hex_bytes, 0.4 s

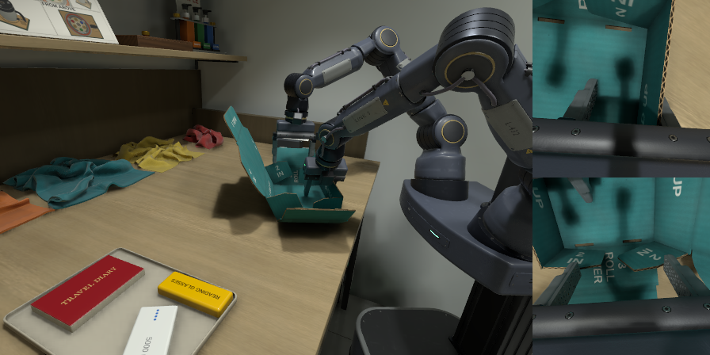R 93 274 864, -1 100 0, -100 -1 -3, 101. L 167 347 784, -4 91 42, 100 2 5, 56. Base. Camera 363, 1 36 93, 100 -4 0

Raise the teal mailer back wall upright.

80A6A68978008008001758008008008008008007C9800800800
